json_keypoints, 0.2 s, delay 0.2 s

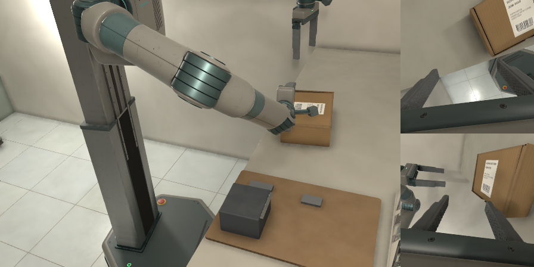R 577 -2 181, 3 96 -29, -1 -29 -96, 80. L 595 325 214, 1 -1 -100, -36 -93 0, 128. Base. Camera 678 -1174 843, -29 78 -55, 96 28 -10
{"right": {"points": [573.6, -116.7, 215.1, 578.1, 12.6, 228.4, 576.9, -16.2, 132.6]}, "left": {"points": [593.9, 326.1, 334.1, 568.5, 256.6, 214.2, 622.0, 394.2, 214.0]}, "base": [0.0, 0.0, 0.000]}

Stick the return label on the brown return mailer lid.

{"done": true}
